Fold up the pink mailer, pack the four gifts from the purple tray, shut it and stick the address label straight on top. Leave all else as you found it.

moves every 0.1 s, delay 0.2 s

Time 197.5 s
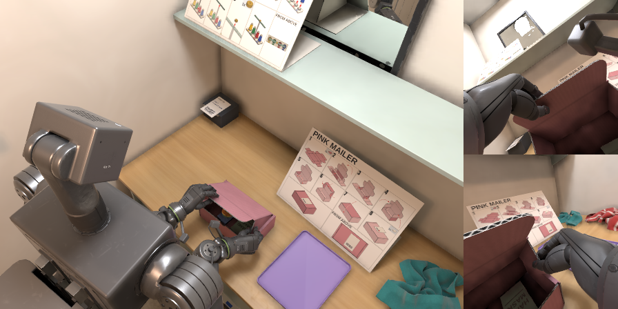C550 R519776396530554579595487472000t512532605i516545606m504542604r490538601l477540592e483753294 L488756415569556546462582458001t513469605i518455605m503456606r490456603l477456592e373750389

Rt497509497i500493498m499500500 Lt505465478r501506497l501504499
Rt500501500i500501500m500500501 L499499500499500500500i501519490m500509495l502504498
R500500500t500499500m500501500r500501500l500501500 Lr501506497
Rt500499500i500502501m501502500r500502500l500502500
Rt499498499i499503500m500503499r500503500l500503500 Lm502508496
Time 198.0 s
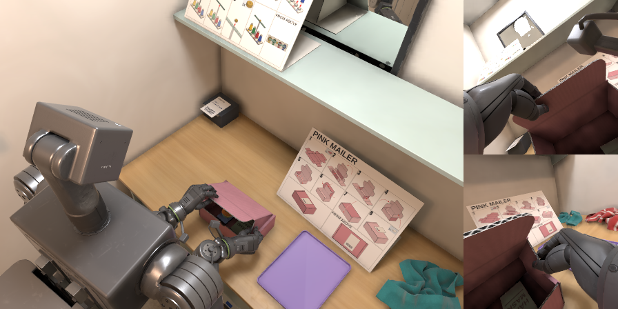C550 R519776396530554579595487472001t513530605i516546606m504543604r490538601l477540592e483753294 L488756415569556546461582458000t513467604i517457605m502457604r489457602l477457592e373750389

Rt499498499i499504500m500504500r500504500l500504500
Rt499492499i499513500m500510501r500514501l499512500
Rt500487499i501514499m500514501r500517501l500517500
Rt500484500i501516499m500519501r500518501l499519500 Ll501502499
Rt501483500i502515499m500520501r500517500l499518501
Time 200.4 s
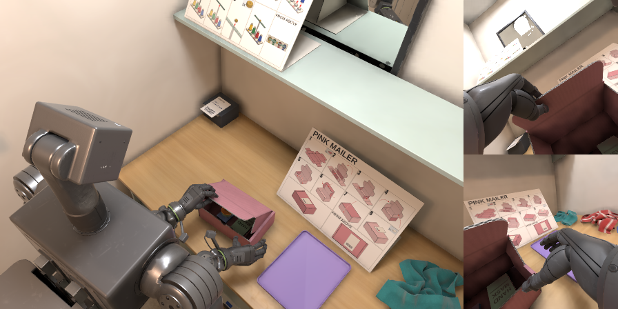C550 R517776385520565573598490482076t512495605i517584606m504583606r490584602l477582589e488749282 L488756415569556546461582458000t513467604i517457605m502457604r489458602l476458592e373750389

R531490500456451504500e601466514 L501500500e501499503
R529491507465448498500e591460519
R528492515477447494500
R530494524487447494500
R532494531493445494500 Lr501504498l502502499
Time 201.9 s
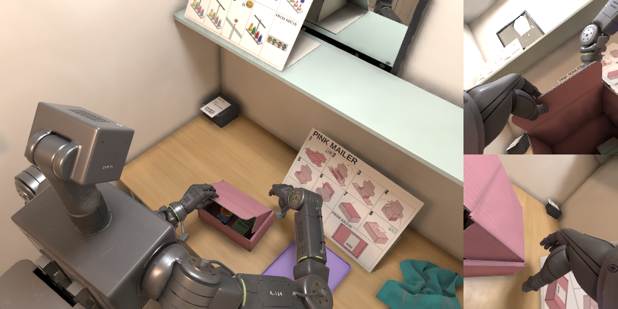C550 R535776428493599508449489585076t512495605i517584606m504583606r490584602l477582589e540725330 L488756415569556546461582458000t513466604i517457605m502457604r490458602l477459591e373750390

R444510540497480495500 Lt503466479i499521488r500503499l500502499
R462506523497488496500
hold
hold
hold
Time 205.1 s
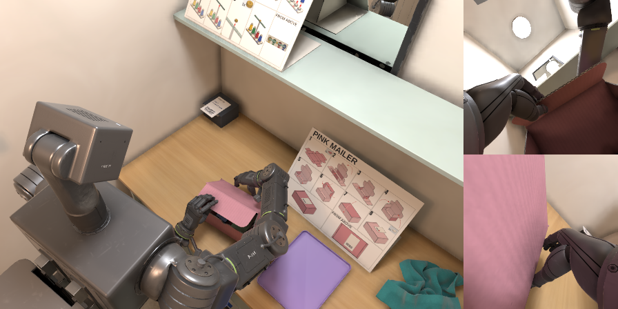C550 R514790442496600503424495565066t507502606i516581606m504581606r490584602l477583589e522725358 L488765414575499567500600501000t511467603i517458604m501456604r489456603l476458591e389753390

Ri502500500 L503504502
Rt506496500i502501500
Rt506496500
hold
L506501505499500500500t504467480i499520488r502507497l501502499e506501497
Rt506499500i502500500 L509500510500498498500e512502494
Rt506500500 L511500512501497498500t507465478i499518490l501501500e515502493
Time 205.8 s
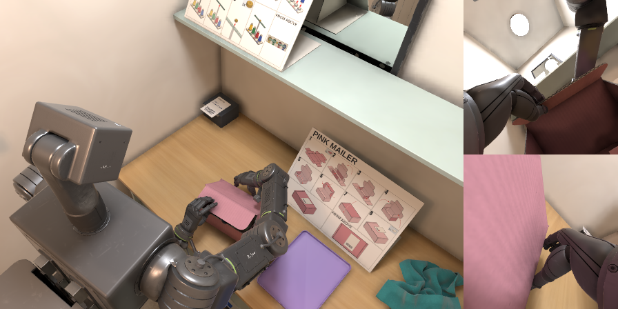C550 R514790442496600503424495565068t506501605i515581606m504582606r490584602l477583589e522725359 L487766414574500567499600500000t511467603i517458604m501456604r489456603l476459591e389753389

L509502511e513502495
Rt506498500 L507504508
Rt507496500i503501500
Rt507495500
Rt507494500i503502500
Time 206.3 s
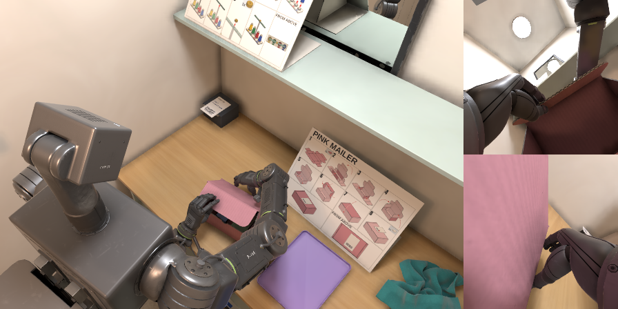C550 R514790442496600503424495565065t506503605i515581606m504582606r490584602l477583589e522725359 L489765416572496569502600503000t511467603i517457604m501454605r489455603l476458592e392754387

Rm500501500
hold
Rt507495500 L504505504t505472486i499515493m502509496r501506497
L501508502496500502500t501490497i500505498m501503499r500502499l500501500
L499512500494500503500t500501500i500499500m500499500r500499500l500499500
Rt507498500i503501500m500499500 L498514499493500504500t500501500i500499500r500499500l500498500
Rt506500501i503500500 L499514501492500505500t500501499i500499499m500499499r500499500
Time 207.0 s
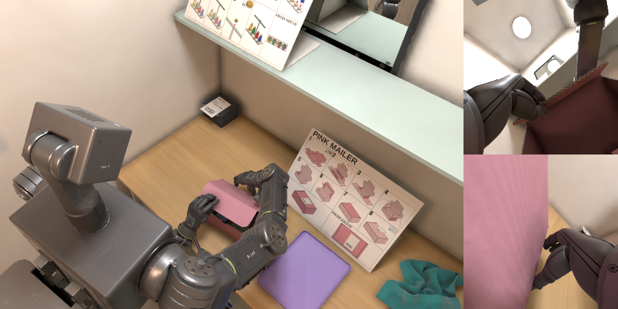C550 R514790442496600503424495565069t506500605i515581606m504583606r490584602l477583589e522725359 L489766416572498569501600502002t511468604i518455605m501452605r489453604l475457592e392754387

L500511502492501505500t500500499i500500499m500500499r501500499l500498500
Rt506498500i502500500 L500509502491501505500t501503499i500496499m500498499r500496499l500492500
L500508501490501506500t502509500i500489500m500493499r500491498l501482499
Rt506500500i502499500 L500507501489500507500t502516500i500482499m500488498r501486497l501481499
Rt505498500i502500500 L500504500489500507500i500482498m501489498r501487497l501487500
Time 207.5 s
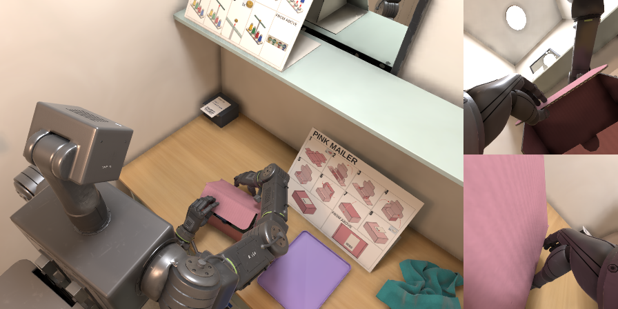C550 R514790442496600503424495565068t508501605i516581606m504582606r490584602l477583589e522725358 L488771415572509568495600492018t511476604i518448605m501443606r489443604l476448592e389754385

Rt504497500 L499503499489500507500t500507500i500492500m502492499r502490497l501493500
L499503498489500507500t500500501i500500501m503497500r501499500
Rt504497500i501501500m500501500 L499503498490500507500m504501501r500503501
Rt504497500 L499503499493500505500t500498500m503504501
Ri502502500 L500502499496501503500t500499500i500504500m502506501r499506501
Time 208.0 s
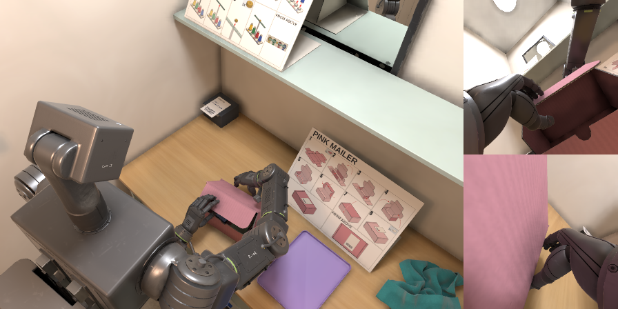C550 R514790442496600503424495565069t509500605i516581606m504583606r490584602l477583589e522725358 L488773415570528566484596477043t513486605i518433605m504429604r490430602l477434592e384754382

Rt504497500 Lm501506501r499506501
Rt504498500 Li500503500m500507500r499506501
Rt504501500i501499500m500499500 Li500501500m500507500r500506500
Rt504504501i501498500 Li500499500
Rt504504501i501498500m500498500 Lm500506500r500505499
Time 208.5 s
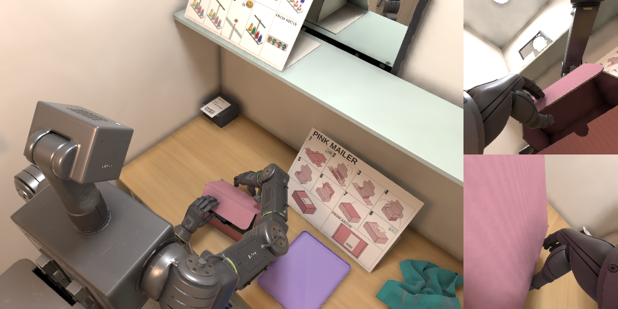C550 R514790442496600503424495565071t509499605i516582606m504583606r490584602l477583589e522725358 L487773414570530565482595475038t513486605i518437605m505433605r489434603l477434592e383754381

Rt503501500m500499500
Rt503499500i501501500 L500504500495500503500m499504500
Rt503497500m500501500 L499509499487500509500m498504500r500502500
Ri501502500 L499511499480500514500r500501500
Rt503497500 L500508500477500516500r500498500e489499469
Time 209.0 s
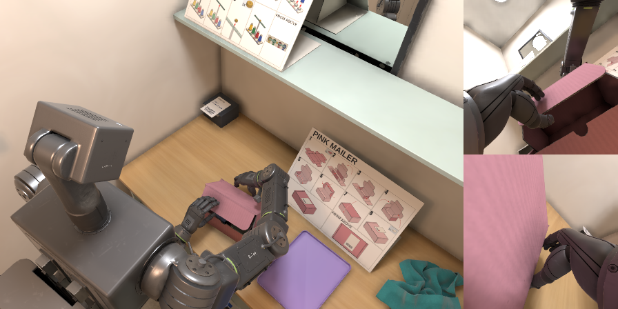C550 R514790441496600503424495565069t509500605i516581606m504582606r490584602l477583589e522725358 L487775414568538563478592469038t513486605i518435605m505435605r489438602l477434592e382754380

L500503501478500515500r500497500
Rt504499500 L499498500482500512500m499501500r500497500e497499470
Rt504501500i502499500 L497491498483500511500m499499500e496498480
L495482495481500512500m500497500r500498500e495498492
L494473493477500515500m500497500e498500503
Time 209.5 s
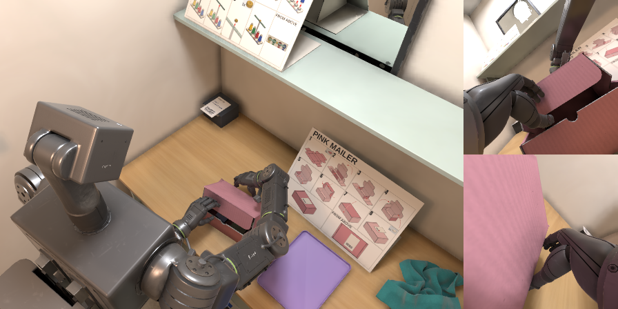C550 R514790441496600503424495565070t510499605i516582606m504583606r490584602l477583589e522725358 L487776414558564550462576447036t513486605i518435605m503439605r489436602l477434592e378753368

Rt502499500 L495467493473500518500r500498501e507502515
Rt501498500i501501500 L499466495473501519500m500497501e519505528
Rt501497500 L505468502477502517500m500497501e530505536
L508475505484503512500
Ri501501500 L506485505491502507500r500501500
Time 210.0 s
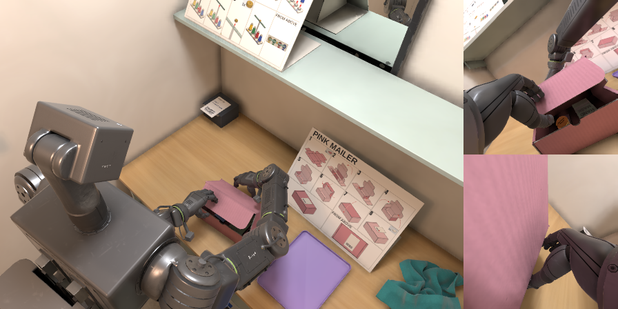C550 R514790441496600503424495565070t512499605i517582606m504583606r490584602l477583589e522725358 L485765412540588524449543426037t513486605i518435605m503436605r489434603l477433592e382754374

Lm500498500
Rt500501500
Rt500503500i500499500
Ri500498500
hold
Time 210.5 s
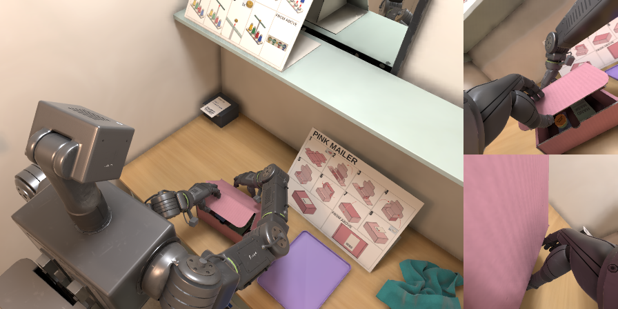C550 R514790441496600503424495565070t512499605i517582606m504583606r490584602l477583589e522725358 L486761413535592516445534424038t513486605i518435605m503434605r489435603l477433592e387755379

Rt500499500i501500500
Rt500498500i500501500 L502497504
Rt500497500 L506492512501501499500m500500501
Ri500501500 L510487520502502498500
L513484525502502498500
Rt501500500 L511489523502502498500
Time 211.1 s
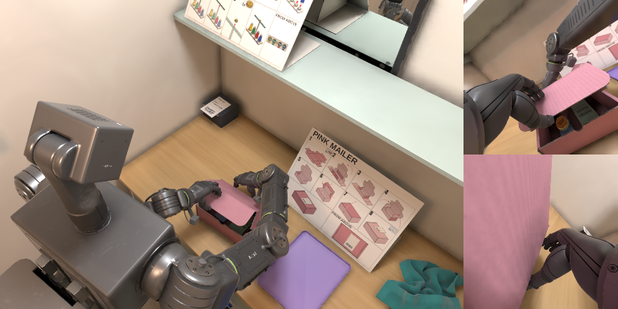C550 R514790441496600503424495565072t512497605i517582606m504583606r490584602l477583589e522725358 L489759417536592517445536425038t513486605i518435605m503435606r489435603l477433592e389754382

Rt501503500i501498500 L507499515
Rt501505501m500499500 L503508507m500499500
L501513503t500494499
Rt500501500 L502517503t500492499i500503500m500500501r500504500l500504500
Rt500499500i502500501m500501500 L503519505t501485498i500507499m500501500r500499500l499500500
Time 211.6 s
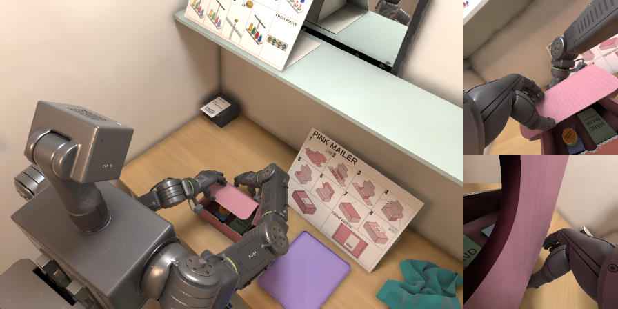C550 R514790441496600503424495565068t512500606i516581605m504582606r490584602l477583589e522725358 L491757422538591518444538426040t513490605i518435605m504438604r490436602l477433592e391754386

Rt501497499i502501500 L504519506t500500501i500499500m500496501r500496501l500499500
L504521505t500503501i500495501m499492502r500493501
L502525503499500501500i500491502m499489504r499490502
L499532499499500501500t500503500i500490502m499488504r499489502e491501495
R500501501500500500500 L501499502499500500500i500489501m499487504r499488502e501500502
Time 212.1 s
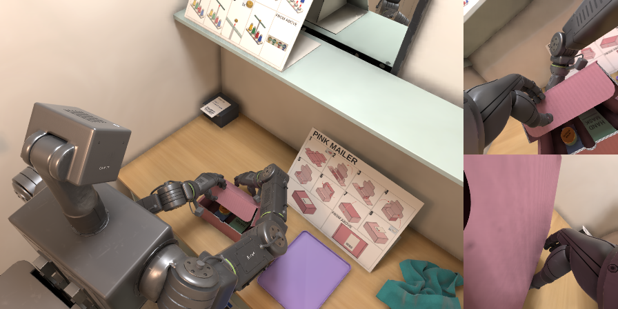C550 R515790441496600503425495566068t508501605i512581605m503583606r490584602l477583589e521725359 L492761422539590520445540427031t513485605i518441604m504442602r490442600l477433592e391754385

L501501501500500500500i500489501m498485504r499488502
L503499503i500488501m498485505r499487502
hold
Lr499496501
R498500497t502498500 Li500499500m499495502r499499501
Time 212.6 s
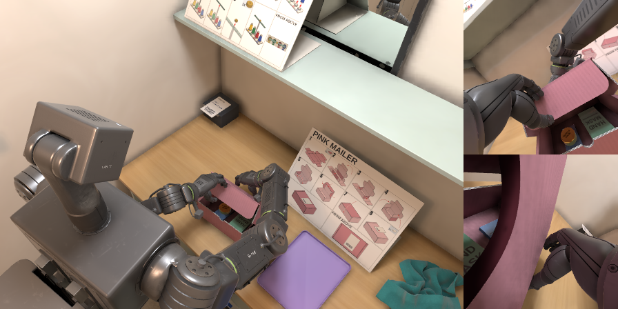C550 R515790442496600503425495566070t511499605i514582605m503583606r490584602l477583589e521724359 L491761422540589522446543427043t513486605i518430606m503431606r489429602l477433592e389754383

Ri503501500 Li500501500m500497501r500501501
Rt502498500 Li500502500r500502500
Rt502498500 Li500503500m500498501r500503500
L500503501498501501500i500504500m500498501r500503500
L499497500497502502500m500498501r500503500
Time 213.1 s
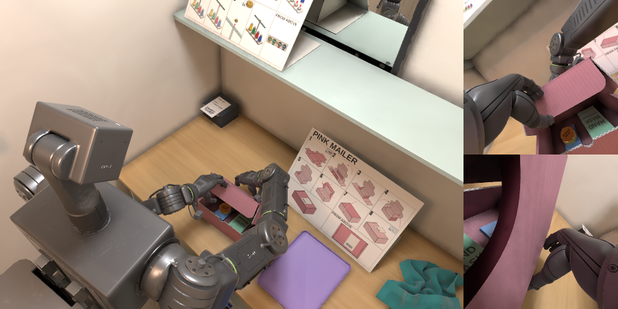C550 R515790442496600503425495566072t511498605i515582605m503583606r490584602l477583589e522725359 L491761422540589522446542427042t513486605i518431606m503433606r489431603l477433592e389754383

L499490499497504502500i500503500r500503499
L500483499496505503500m500497501
Ri502501500 L501479500496505502500
Rt500498500i502502500m500501500 L502479502497505502500
L502482502
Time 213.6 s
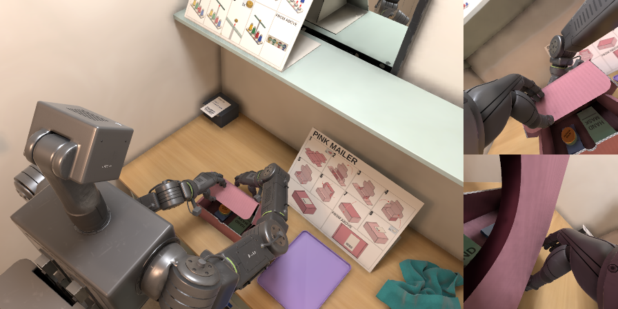C550 R515790442496600502425495566073t512497605i516582605m504583606r490584602l477583589e522725359 L491757422538591517442538428038t513486605i518435606m503435606r489435602l477433592e390754387

L501488501499502501500m500501499
Ri501500500 Lm500503499
Lm500503499
Lm500502499
hold
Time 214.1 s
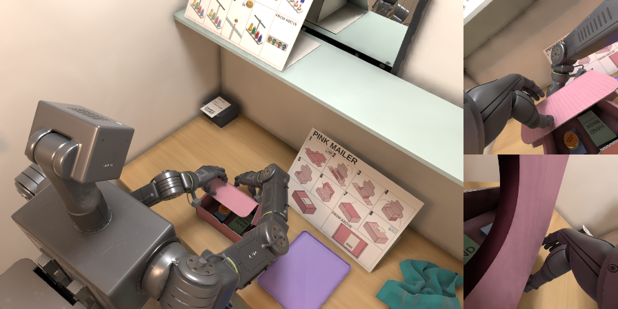C550 R515790442496600503425495566076t512495605i518584605m504584606r490584602l477583589e522725358 L492752422538592514439536429039t513486605i518435606m503434606r489435602l477433592e393753390

hold
hold
L499500499
L498500498
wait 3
L503501508500499500500
L506503516
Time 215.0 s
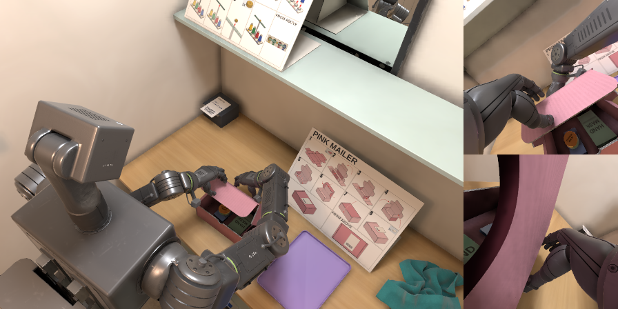C550 R515790442496600503425495566076t512495605i518584605m504584606r490584602l477583589e522725358 L491752422538592514439536429038t513486605i518435606m503435605r489435602l477433592e392753390

Ri500499501 L503509512
L497515501
R497499499 L491521491
R494499498501501500500i500499500 L489523487
R492499497501502500500 L489524487503499498500t499501500e479501485
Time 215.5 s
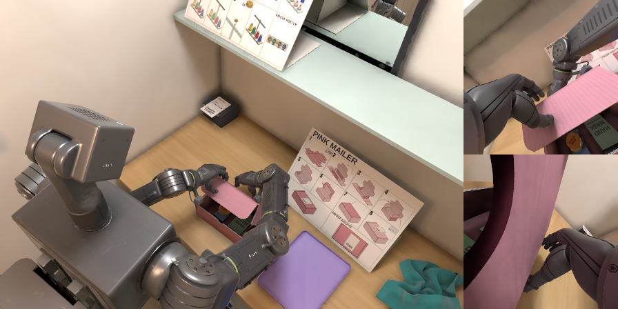C550 R515790442496600503425495566076t512495605i518583606m504584606r490584602l477583589e522725358 L492757425537592514439536429037t513485605i518435606m503435605r489435602l477433592e391753390

R492500497i500501499 L491524489505499495500
Ri500502499 L494523492507500494500
Ri500503499 L496520495507500494500
Rt501501500 L499517499503500498500
Rt502501500i501502499 L501514501498500501500t499499499
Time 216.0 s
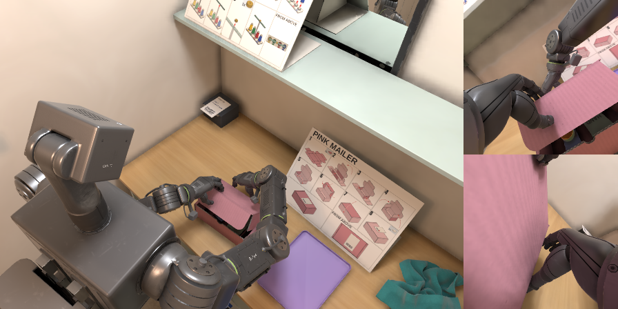C550 R513790441496600504426495567076t511494605i517583605m504584606r490584602l477583589e522726356 L488767421543588521442544431039t513487605i518435606m503435605r489435602l477433592e383753383

L502511502
Rt503500499 L502508501499500501500
Lm500501500r501500500
Rt503499499i501501500 Lt500497500i500500499
Rt502498500 Lt500496500
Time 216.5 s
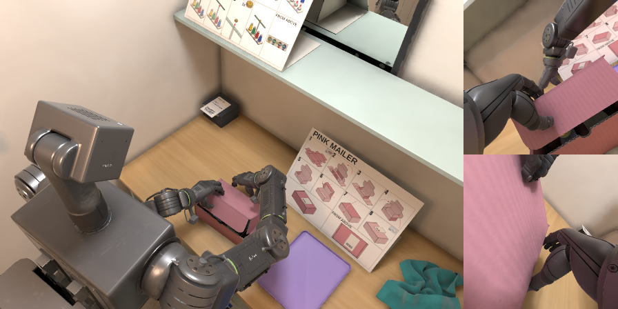C550 R513790442496600504426495567074t512497604i517584605m504584606r490584602l477583589e522726356 L489770422541589519442542430041t512488604i518435606m503435605r489435602l477433592e384754383

Ri502501500 Lr500501500
Rt502497500 L500500500m501502500
Lt500495500
L500501500t500495501
Ri501500500 L500503501501499499500
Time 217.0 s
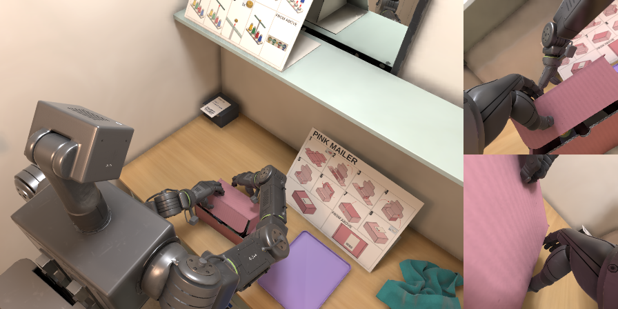C550 R513790442496600504426495567076t512495604i518584605m504584606r490584602l477583589e522726356 L489770422541589519442542431040t512488604i518435605m504435605r490435602l477433592e384754383

L500506501
Ri501500501 L500509501t500495500m499502500
L500509501
Ri501499501
hold
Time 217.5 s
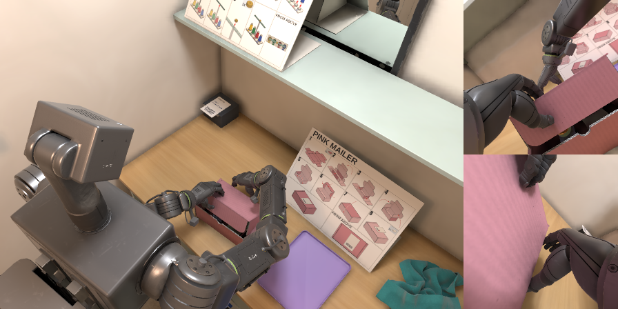C550 R513790442496600504426495567077t512494604i518586605m504584606r490584602l477583589e522726356 L489773422542588520443543431039t513487605i518435605m504435605r490435602l477433592e383754382

Rt502500501 Lt500494499
Ri501497500
Lm500503500
L500501500
Rt503502501 L499505499t500494499
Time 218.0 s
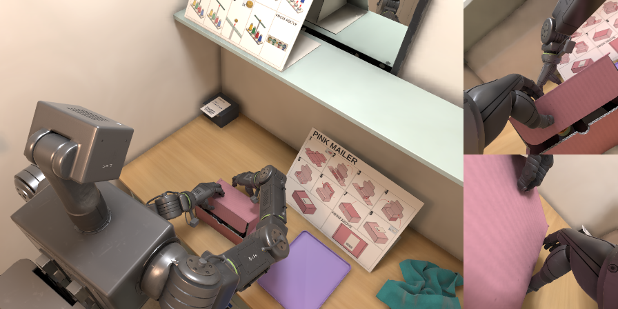C550 R513790441496600504426495567078t512493604i518583605m504584606r490584602l477583589e522726356 L489773422542588521443543431039t513487605i518435605m503435605r490435602l477433592e383754381

L498509498502500498500
Rt503503500 L496513496505500496500
Ri501500500 L495515495508499493500t500493499r499501501
Rt503502500 L493516493511499490500e492500471
L493516491513500490500m499504500e493499469
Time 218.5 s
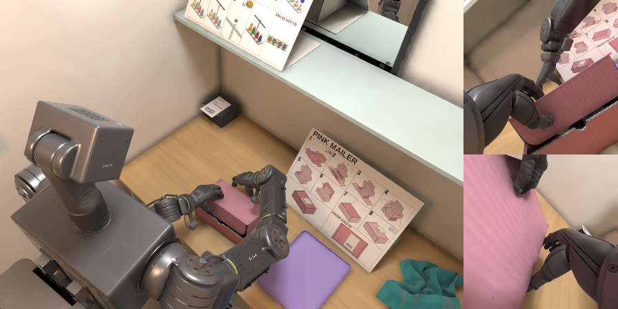C550 R513790441496600504426495567074t513496605i518583605m504584606r490584602l477583589e522726356 L488776421545586525444549433040t513487605i518435605m504434605r490435602l477433592e382754377

L494513492510500492500e496499477
Rt502499500 Lt500493499m499505499r500502499e499499486
Rt501499500 Li500501501m500506499
Rt500498500 Lm500507498r501503499
Ri500501500 L500500499500500500500
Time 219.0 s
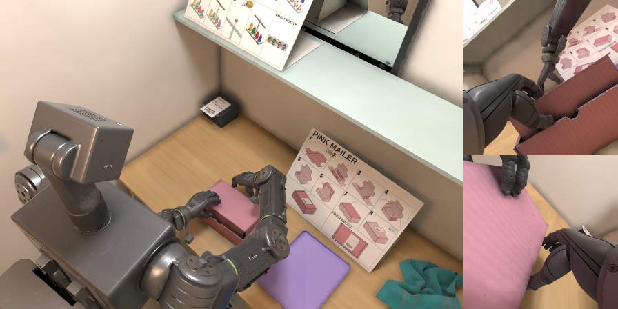C550 R513790441496600504426495567074t515496605i518583605m504584606r490584602l477583589e522726356 L487780419553577535450562439039t512486604i518435605m503433606r489433603l477433592e380753369

Lm501508498r501504499
Rt499499499i499501500 L504496494499503505500
L511490483497508515500m501508498
L515487474494512524500t501494500
L514489472490513529500r500500501
Ri500499500 L508501475487511530500t501500500m501500500r500498501
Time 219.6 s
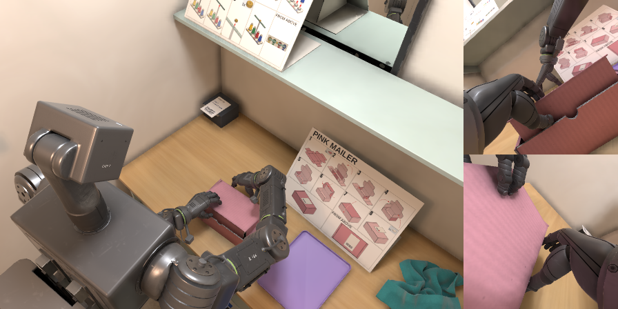C550 R512790441496600504426495567077t513494604i518584605m504584606r490584602l477583589e522726356 L488778417548582531443556441035t512484604i518436606m503437605r490437602l477433592e380754377

Rt500501501 L501515480485507527500t500504501m500497501
R501490498 L497526486486504522500t500506501m500496501
R505475499 L496530491489502515500
R512464492500501500500 L497524495493501509500
R520462478501503501500 L498515498i500500499
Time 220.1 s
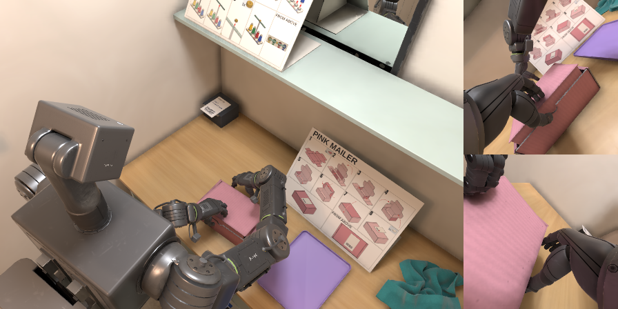C550 R513789441496600504426495567076t513495604i518583605m504584606r490584602l477583589e524726355 L490783408516598511421520442037t513484605i518435606m503435605r490435602l477433592e389754386

R531467456502507502500 L498506498
R546474434503510504500 L499499499
R545481433503510504500 L494490502i500502500m500503501
R531489453 L484480508t500500499i500503500e489496512
R512494477 L479476511i500501500
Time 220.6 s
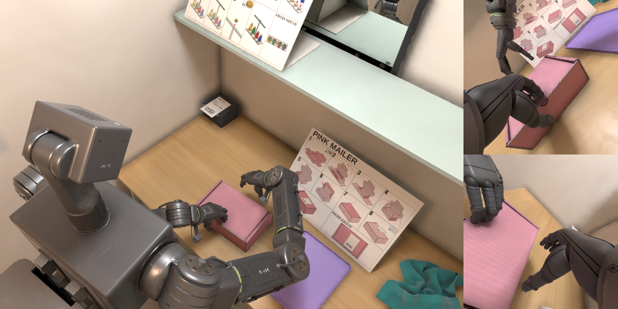C550 R524775427495600507432491573075t513495605i518583605m504584606r490584602l477583589e538726332 L489786407511599507420514442040t513486605i518434605m503433605r490435602l477433592e390754387

L482483510
L489492506
R499500500
hold
hold
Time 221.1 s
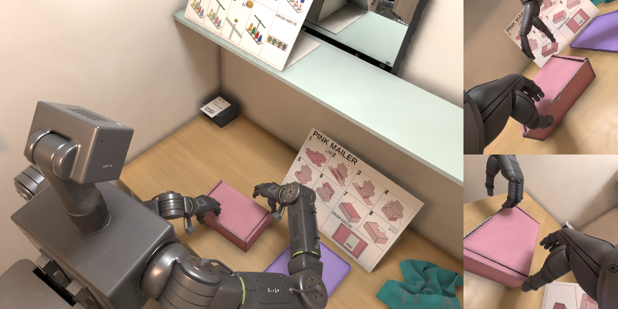C550 R529773419493599508435489575075t513495605i518583605m504584606r490584602l477583589e540726326 L483779410511599507420513442037t513486604i517436605m503436605r490435602l477433592e385752390

hold
hold
hold
hold
L499500500
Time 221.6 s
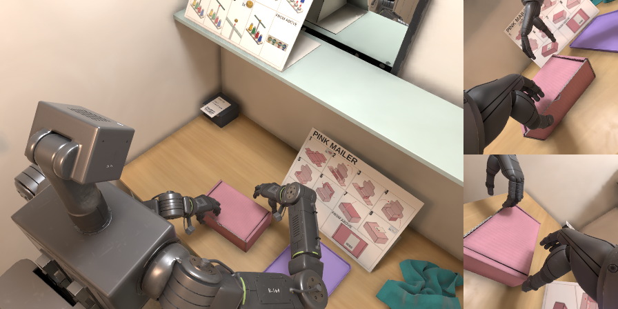C550 R530773418493599508435489575075t513495605i518583605m504584606r490584602l477583589e540726326 L483779410511599507420513442038t513486604i517436605m503436605r490435602l477433592e385752390

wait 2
Lt500501501i500498501m500499500
Lt500506502i501492502m500495501r500504498l500501500
Lt500514501i501485501m501487501r500517489l502514497
Lt500520499i502480499m501480500r501531470l505530485
Lt500519497m502480499r502527462l505533467
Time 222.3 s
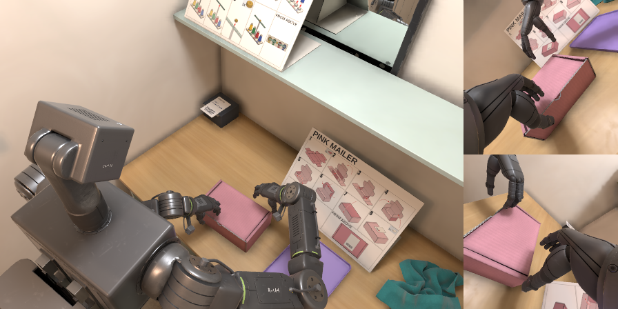C550 R530773419493599508435489575075t513495605i518583605m504584606r490584602l477583589e540726326 L483779410511599507420513442049t513492606i518428607m504431606r490441600l478436592e385752390

Li501489498m501486499r501514465l501520464
Ll500507474
Lr500499492l500499489
Lt500501500r500499497l500500496
Ll501500498
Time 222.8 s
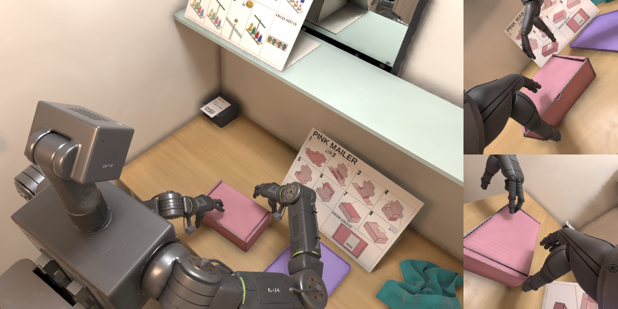C550 R530773419493599508435489575075t513495605i518583605m504584606r490584602l477583589e540726326 L483779410511599507420513442081t513510603i520411604m505411606r491467557l481468553e385752390

hold
Ll500500499
R496502483501502501500t500504500i500495500m500496500r500496500l500495502e505499482 L494498512502498499500t500489502i500505501m500505500l501499499
R490505455502506502500 L486496535505496496500t500483502i500511501m500511500
R487507443503508502500t500504500i500495500m500496500r500495500l500495502 L478493557509494493500t500484501i500512501m500511500
R489504455t500503500i500495500m500496500r500495500l500495501 L473492569511492492500t500489500m500511500
Rt500503500i500495500m500496500r500495500l500495500 L471491573512492492500t500491500i501508499m500512500
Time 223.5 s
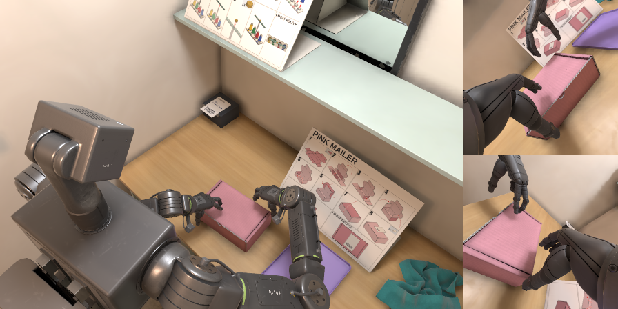C550 R528775411493599510438488577068t513499605i517579605m504580606r490581602l477576591e542725314 L481779417513599510422516440068t513499605i519419606m505418606r491466555l482467550e381751393

Rt500503500i500495500m500496500r500495500l499496500 L471492575512491492500t500493500i500510500m500512500
Rt500503500i500495500m500495500r500495500l499500499 L472493576513491492500t500492500i500510500m500511500e479487518
Rt500503500i500495500m500495500r500495500l499502498 L472492575513491492500t500495500i500504500m500505500
R499499499t500503500i500495500m500495500r500495500 L472492573513491492500i500505500m500504500
Rt500503500i500495500m500495500r499495500 L472491572513491492500t500493499i500505499m500505499r500500499l500500499
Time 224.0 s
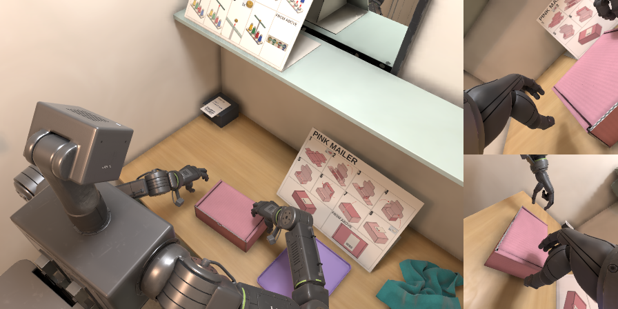C550 R526776403492599512441486579057t513503605i517572605m504574606r490573602l478568593e543725308 L471776448522594528432535436040t513487605i520433606m505434606r491466555l482467550e372746402

Rt500503500i500495500m500495500r499495500l500498499 L473492572513491493500t500499500i500502500m500502500r501500500l500500499
Rt500503500i500495500m500495500r500495500l500495500 L473492573514491493500i500501500l500501500
Rt500503500i500495500m500495500r500495500l500494500 L473492574514490493500t500503500r500500501l500500501
Rt500504500i500495500m500494500r500495500l500494500 L473493574514490493500
Ri500495500m500494500r500495500l500494500 L478494559511492495500
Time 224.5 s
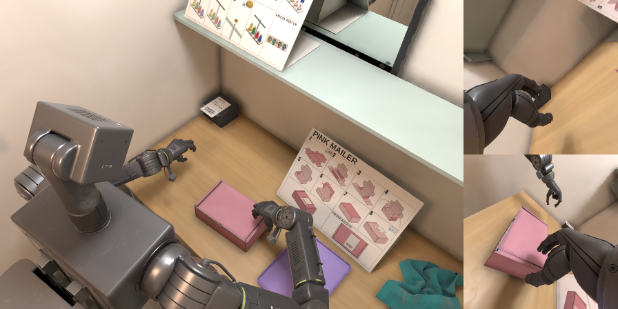C550 R526775403492599512441486579046t513507605i517564605m504567606r489566602l477567591e543725308 L460772480527584547445554436033t513483605i520437606m505438605r492466555l482468550e371744406

Rt500504500i500495500m500494500r500495500l500494500 L486497536507495497500
Rt500505500i500495500m500494500r500495500l500495500
Rt500505500i500495500m500494500r500495500l500495500
Rt500506500i500495500m500494500r500495500l500495500
Rt500506500i500495500m500494500r500495500l500495500
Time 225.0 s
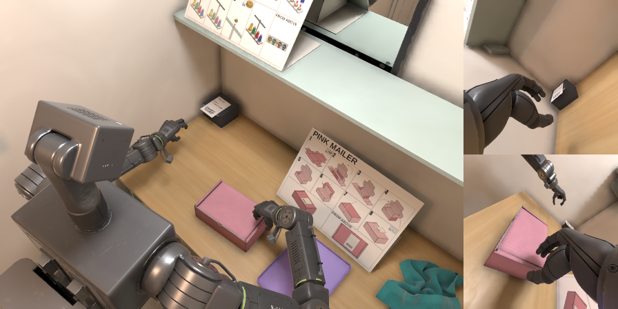C550 R526775403492599512441486579032t513513605i517557605m504558606r489558602l477558591e543725308 L454770499527576559454564439035t513485604i520437606m505437606r492466556l482467551e377745407

Rt500506500i500495500m500494500r500495500l500496500 L499499499
Rt499507500i500495500m500494500r500495500l500496500
Rt499507500i500495500m500494500r500495500l500496500
Rt500507500i500494500m500494500r500494500l500496500
Rt500507500i500494500m500494500r500494500l500496500
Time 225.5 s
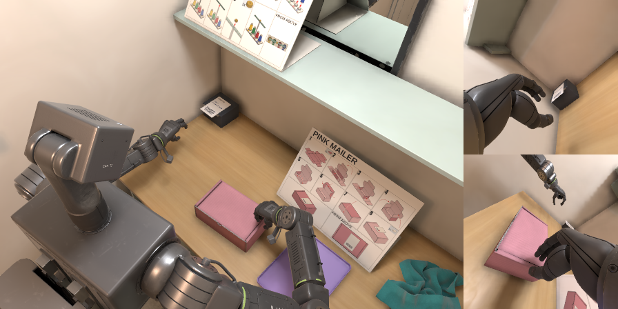C550 R526775403492599512441486579015t513521605i517549605m504549606r489551602l477552592e543725308 L454770499527576559454564439035t513485604i520437606m505437606r492466556l482467551e377745407

Rt500507500i500494500r500494500l500496500
Rt500507499m500497499l500496500
R498500501500499500500t500507499l500496500 L497499500500499500500 B500500498
R496500504t500506500 L493499501 B500499495
R493499507500498500500t500505500 L488499502500498500500 B499499492
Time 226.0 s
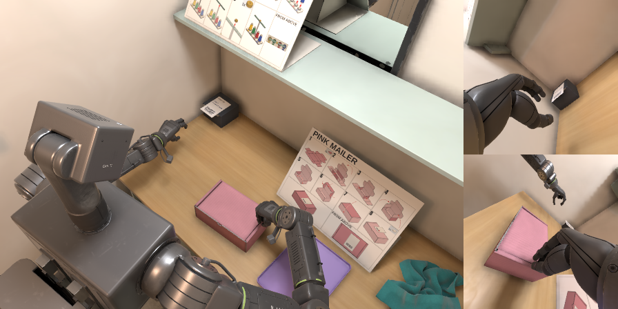C550 R526775403492599512441486579000t513531605i517541605m504542605r489543602l477546592e543725308 L454770499527576559454564439035t513485604i520437606m505437606r492466556l482467551e377745407

R492499510500498500500t501504499i500499500m500499500 L483499503500497500500 B499498489
R490499512500497500500 L478499504500496500500 B499498486
R487499514500496500500 L474499504500496500500 B499497483
R485500517500495500500t501505498i500497499 L471500506500496500500 B499497481
R483499519500495500500 L468500506500495500500 B499496479
